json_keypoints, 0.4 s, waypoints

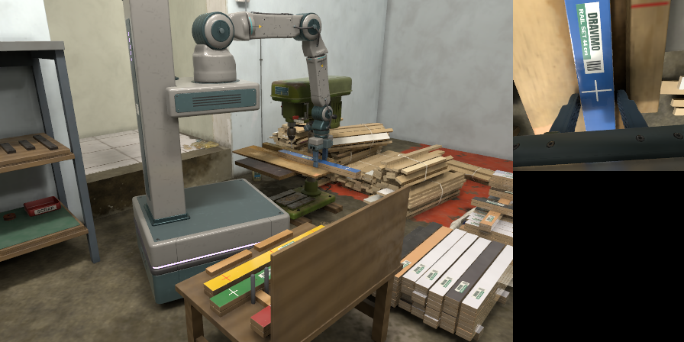R 544 59 318, 0 0 -100, 95 30 0, 50. Base. Camera -357 -1255 831, 39 86 -33, 91 -42 -1
{"arm": {"points": [543.7, 59.1, 438.0, 511.1, 48.7, 317.8, 577.5, 69.6, 318.1]}, "base": [0.0, 0.0, 0.000]}

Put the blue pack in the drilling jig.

{"arm": {"points": [526.2, 39.0, 441.2, 504.3, 63.2, 320.6, 571.1, 79.1, 331.7]}, "base": [0.0, 0.0, -0.001]}
